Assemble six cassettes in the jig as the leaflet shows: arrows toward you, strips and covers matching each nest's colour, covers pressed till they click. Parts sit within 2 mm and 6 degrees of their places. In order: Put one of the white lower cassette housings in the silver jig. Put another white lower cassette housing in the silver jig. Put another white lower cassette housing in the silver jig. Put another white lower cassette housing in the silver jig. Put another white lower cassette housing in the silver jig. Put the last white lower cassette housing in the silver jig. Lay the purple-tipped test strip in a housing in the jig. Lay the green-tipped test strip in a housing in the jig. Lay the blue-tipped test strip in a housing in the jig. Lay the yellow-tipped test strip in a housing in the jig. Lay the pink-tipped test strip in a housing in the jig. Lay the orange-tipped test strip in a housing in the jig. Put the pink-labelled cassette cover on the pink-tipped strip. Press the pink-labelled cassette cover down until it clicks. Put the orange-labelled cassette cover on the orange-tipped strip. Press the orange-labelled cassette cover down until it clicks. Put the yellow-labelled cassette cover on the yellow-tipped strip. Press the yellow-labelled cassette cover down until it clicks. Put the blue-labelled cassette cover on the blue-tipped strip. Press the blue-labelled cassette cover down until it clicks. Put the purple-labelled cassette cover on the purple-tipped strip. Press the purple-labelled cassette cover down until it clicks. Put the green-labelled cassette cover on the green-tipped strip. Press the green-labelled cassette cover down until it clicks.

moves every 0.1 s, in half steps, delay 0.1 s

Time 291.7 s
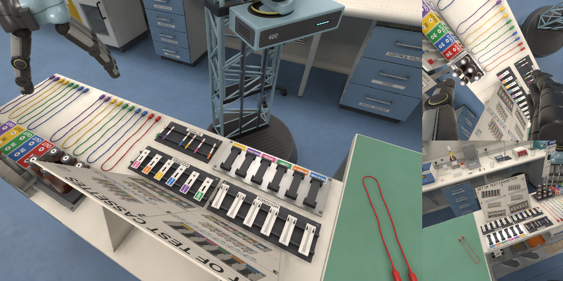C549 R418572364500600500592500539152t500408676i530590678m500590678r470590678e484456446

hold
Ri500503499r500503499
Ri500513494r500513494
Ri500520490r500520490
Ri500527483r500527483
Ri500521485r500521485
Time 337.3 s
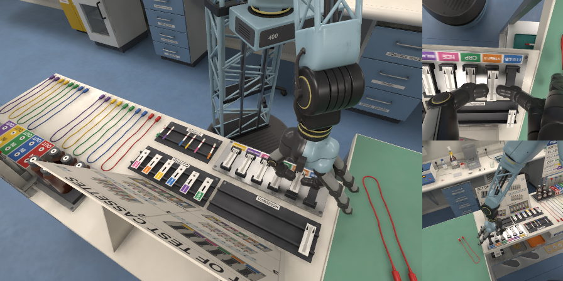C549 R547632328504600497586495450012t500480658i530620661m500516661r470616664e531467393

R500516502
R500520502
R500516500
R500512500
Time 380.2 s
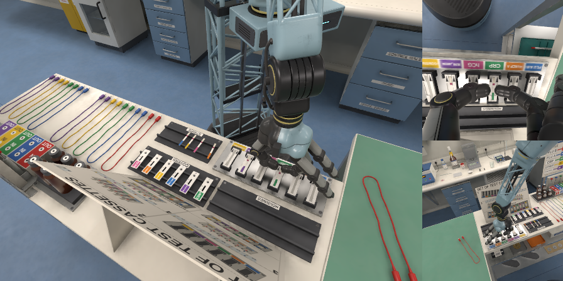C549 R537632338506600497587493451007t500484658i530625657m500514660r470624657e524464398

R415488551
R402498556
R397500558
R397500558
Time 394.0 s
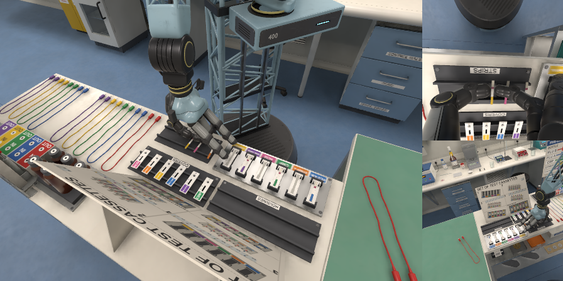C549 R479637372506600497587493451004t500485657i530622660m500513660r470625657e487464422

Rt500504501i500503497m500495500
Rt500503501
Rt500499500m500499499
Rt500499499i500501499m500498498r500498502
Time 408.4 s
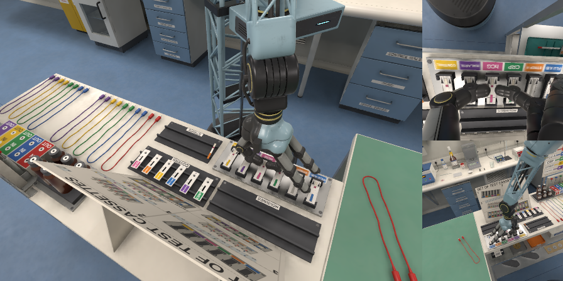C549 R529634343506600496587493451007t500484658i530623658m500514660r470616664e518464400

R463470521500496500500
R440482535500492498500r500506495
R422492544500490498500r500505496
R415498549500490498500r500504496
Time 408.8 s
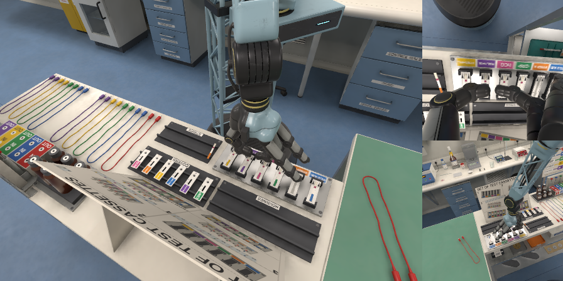C549 R520629348507600496588492454007t500484658i530623658m500514660r470621661e513461407

R415500549500490500500
R418502547500490500500r500502498
R425504542500492498500
R438508537500494498500
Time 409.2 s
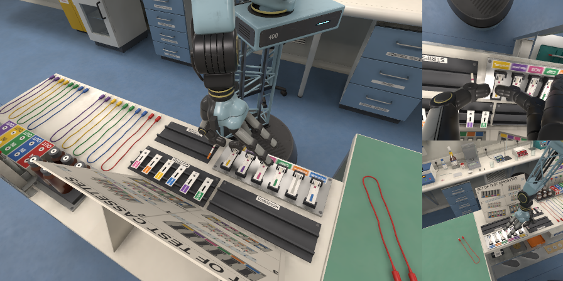C549 R503629358508600497591492460007t500484658i530623658m500514660r470624657e502460416

R456514526
R477518514
R491514504
hold
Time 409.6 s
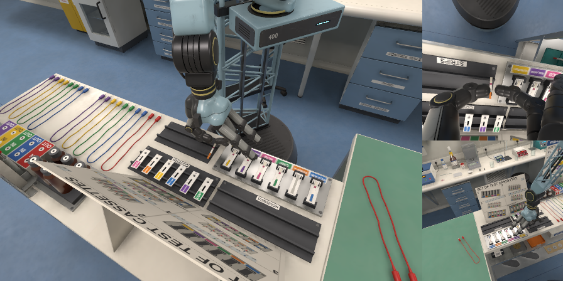C549 R495632363509600497592491462007t500484658i530623658m500514660r470624657e494462420

R500500500
hold
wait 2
R500508500
R500518500
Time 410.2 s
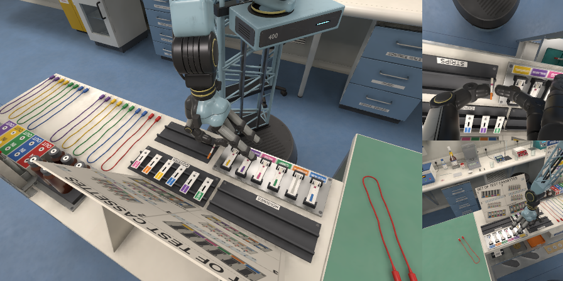C549 R495633363508600497592491462007t500484658i530623658m500514660r470624657e494462419

R500522498
R500518500
R500512500
R500506500
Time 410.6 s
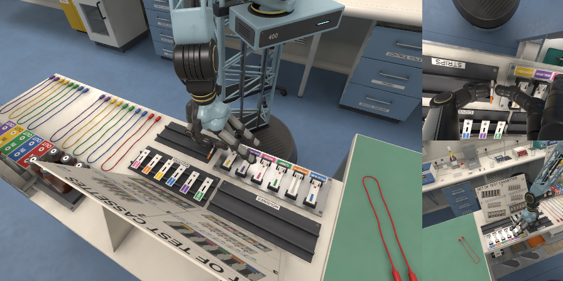C549 R495637362508600497592491462007t500484658i530623658m500514660r470624657e493464416

R500504500
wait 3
Rt500499502
hold
Rt500498502
hold
Rt500500502i500501499m500498500
Rt500504501m500495500
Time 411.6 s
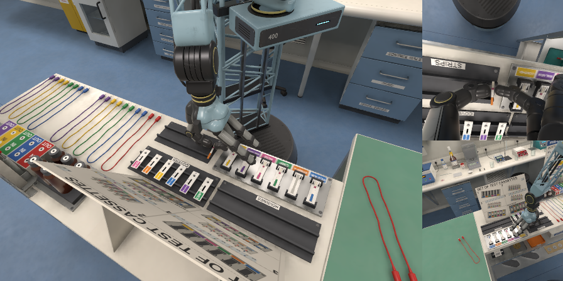C549 R495637362508600497592491462006t500484657i530623658m500514660r470624657e493465416

Rm500495500
Rt500504501i500502498m500494500
Rt500503501
Rt500499500m500499499
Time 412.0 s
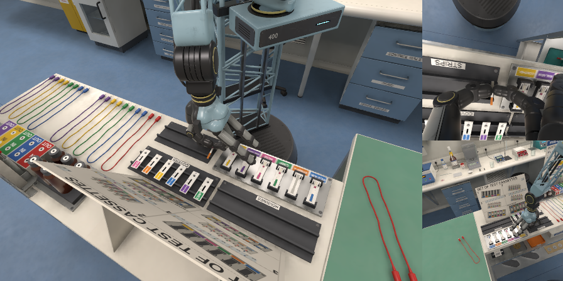C549 R495637362508600497592491462000t500488658i530622659m500509661r470624657e493465416

Ri500500499m500498498r500497503
Ri500499501r500494505
Rt500501500m500497499
Ri500501499
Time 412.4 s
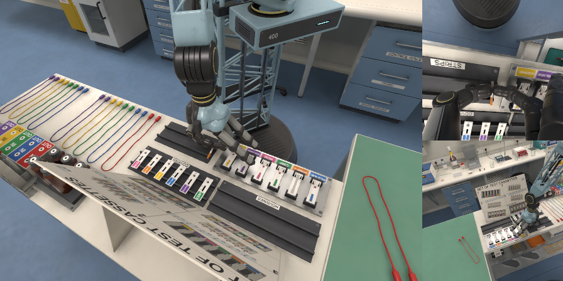C549 R495637362508600497592491462000t500488657i530619662m500509660r470620661e493465416

Rr500497502
Ri500499500
Ri500498502r500498502
Ri500496503
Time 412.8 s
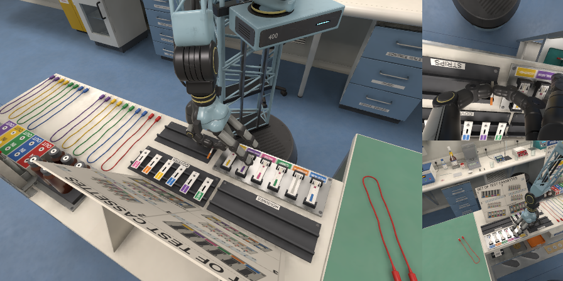C549 R495637362508600497592491462000t500488657i530619661m500509660r470617663e493465416

R502496500
R502486500i500500499
R507470495r500500499
R518460489
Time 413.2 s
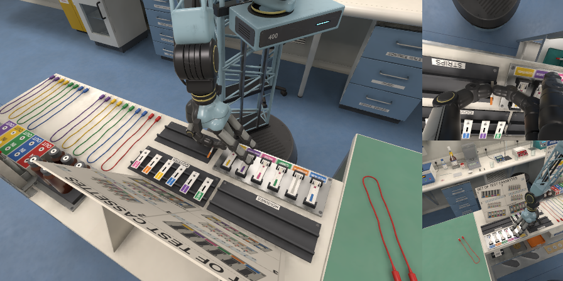C549 R495635362508600497592491462000t500488658i530612667m500509660r470616664e493464416

R545466476500502500500r500500499
R571478461500504500500
R587490452502506502500r500500501
R589498450502508502500
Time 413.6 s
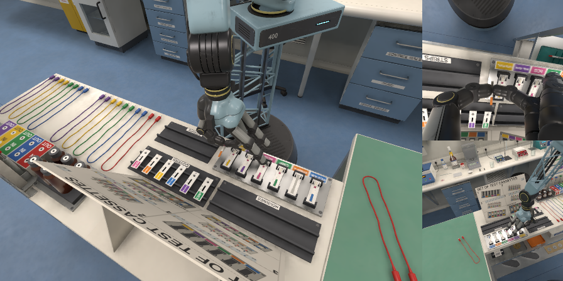C549 R505629356508600496591491460000t500488658i530613666m500509660r470615664e500460417

R591500450500508500500
R589500452500508500500
R591500450500508500500r500501499
R591500450500508500500
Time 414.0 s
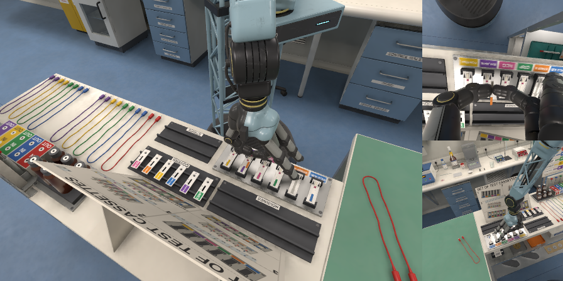C549 R524629346507600497589493455000t500488658i530613666m500509660r470616665e512461408

R589500452500506500500r500501499
R584500453500504500500r500499500
R575502458
R562506465500502500500
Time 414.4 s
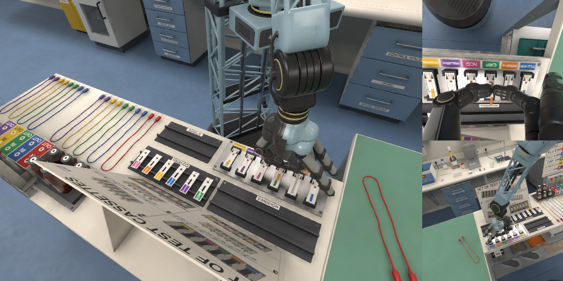C549 R542629336506600497587493451000t500488658i530613666m500509660r470615664e524463400

R539510477
R523514488
R509510496
hold
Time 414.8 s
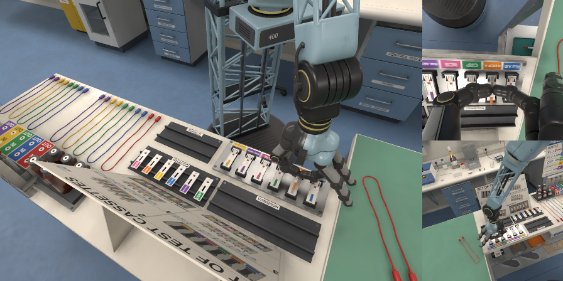C549 R549632332506600497587494450000t500488658i530613666m500509660r470615664e530465395

hold
hold
hold
R498508500
R498514500
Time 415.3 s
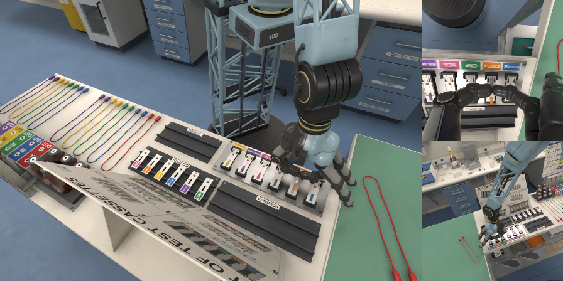C549 R549632332506600497587493450000t500488658i530613666m500509660r470615664e530466395

R498516500
R500512500
R500510502
hold
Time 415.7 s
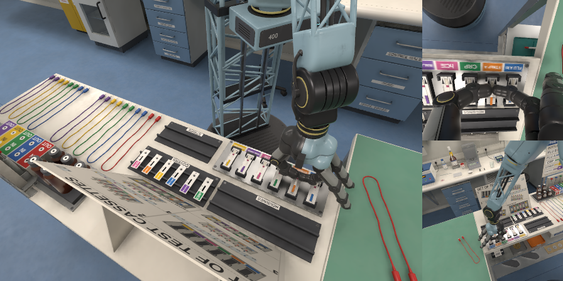C549 R549635332506600497587493450000t500488658i530613666m500509660r470615664e530467393

R500504500
hold
hold
hold
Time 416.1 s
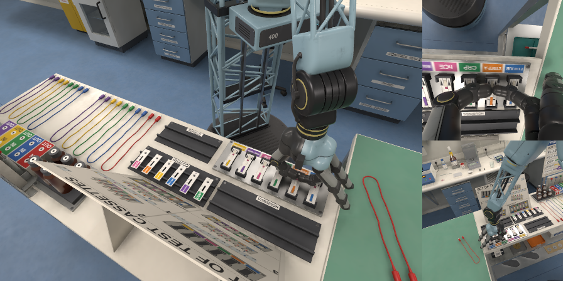C549 R549636332506600497587493451000t500488658i530613666m500509660r470615664e530468392

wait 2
Rt500501500i500508494m500500499r500505497
Rt500499500i500508493m500501500r500507495
Rt500496500i500509493m500504500r500506495
Rt500495500i500505496m500505500r500504496
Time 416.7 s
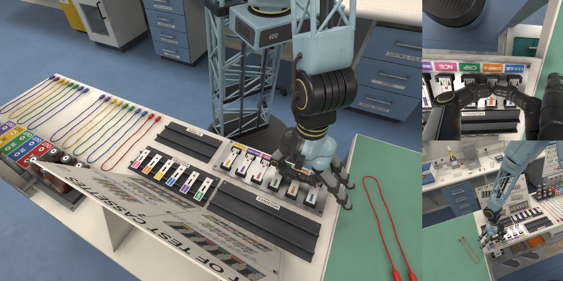C549 R549636332506600497587493451000t500488658i530617664m500509660r470620661e530468392

Rt500497500i500508493
Ri500505496r500502498
Ri500503497
hold
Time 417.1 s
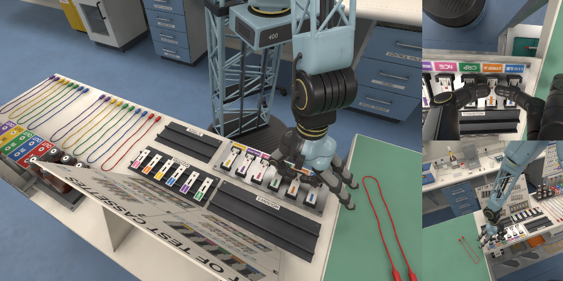C549 R549636332506600497587493451007t500484658i530623658m500514660r470624657e530468392

hold
R500492500t500497501i500501499m500503500
R498484502t500493500m500507499
R483472505m500506500
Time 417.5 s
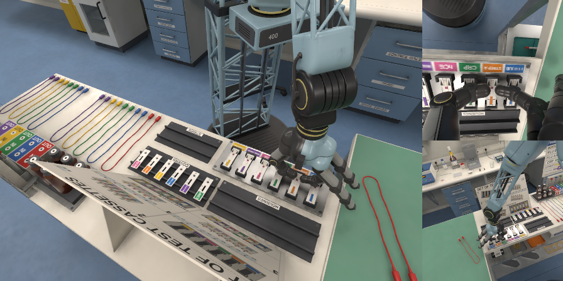C549 R549635332506600497587493451008t500483658i530624657m500515660r470624657e530468392

R464466509m500504500
R432474515t500498500
R406490523500498500500
R389498525
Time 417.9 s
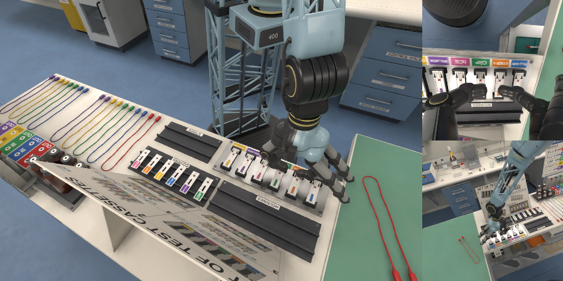C549 R542629334506600497587493451020t500477657i530625657m500521660r470624657e526464398

R387500525500498500500
R389500525500498500500
R389500525
R389500525500496502500
